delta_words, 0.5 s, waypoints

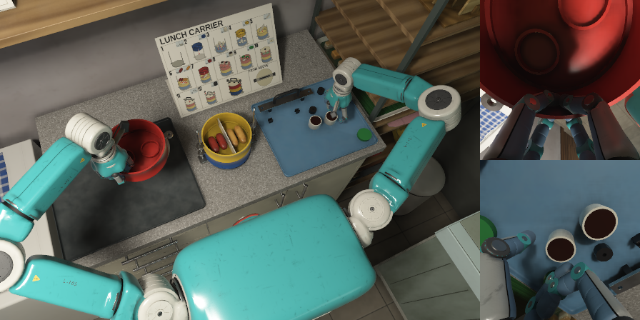R 336 1086 723, 4 100 2, -42 0 91, 79, tips 0 -46 124, -17 0 78, 0 46 123, 11 0 102. L -308 865 380, 1 100 1, 91 -1 41, 2, tips 0 7 121, 7 0 122, 0 -9 122, -8 0 122. Base. Camera 1156, 0 90 44, 100 0 0

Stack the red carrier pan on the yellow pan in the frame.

R down 1 open 1i500500501m500501500r503500497 L right 163 down 1 away 100 tipaway 0 close 2t500472475i461500454m500540453r541500452
